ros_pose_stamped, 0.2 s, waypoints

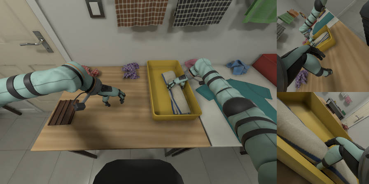R 598 -255 17, 0 0 -100, 1 100 0, 78, tips 13 -5 105, 18 84 105, 4 87 105. L 393 103 161, 0 0 -100, -34 94 0, 43, tips 13 -11 105, 18 -67 106, 3 -67 106. Base. Head 0 43. Camera 152 0 542, 62 0 -78, 0 -100 0
right_pose: {position: {x: 0.5984, y: -0.2546, z: 0.0165}, orientation: {x: 0.003, y: 1.000, z: -0.001, w: 0.000}}
right_gripper: {position: 0.0778}
right_thumb: {thumb_x: 0.0128, thumb_y: -0.0047, thumb_z: 0.1049}
right_index: {index_x: 0.0177, index_y: 0.0839, index_z: 0.1054}
right_middle: {middle_x: 0.0036, middle_y: 0.0873, middle_z: 0.1051}
left_pose: {position: {x: 0.3930, y: 0.1028, z: 0.1611}, orientation: {x: 0.174, y: -0.985, z: -0.001, w: 0.001}}
left_gripper: {position: 0.0434}
left_thumb: {thumb_x: 0.0129, thumb_y: -0.0111, thumb_z: 0.1045}
left_index: {index_x: 0.0179, index_y: -0.0672, index_z: 0.1057}
left_middle: {middle_x: 0.0031, middle_y: -0.0672, middle_z: 0.1057}
base: {forward: 0.0000, left: 0.0000, turn_left: 0.000}
head: {pan: -0.001, tilt: 0.750}

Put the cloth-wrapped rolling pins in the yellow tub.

right_pose: {position: {x: 0.5986, y: -0.2549, z: 0.0234}, orientation: {x: 0.003, y: 1.000, z: -0.003, w: 0.001}}
right_gripper: {position: 0.0767}
right_thumb: {thumb_x: 0.0128, thumb_y: -0.0055, thumb_z: 0.1048}
right_index: {index_x: 0.0178, index_y: 0.0839, index_z: 0.1054}
right_middle: {middle_x: 0.0036, middle_y: 0.0845, middle_z: 0.1055}
left_pose: {position: {x: 0.3930, y: 0.1026, z: 0.1611}, orientation: {x: 0.174, y: -0.985, z: -0.001, w: 0.001}}
left_gripper: {position: 0.0433}
left_thumb: {thumb_x: 0.0132, thumb_y: -0.0113, thumb_z: 0.1045}
left_index: {index_x: 0.0179, index_y: -0.0674, index_z: 0.1057}
base: {forward: 0.0001, left: 0.0001, turn_left: 0.000}
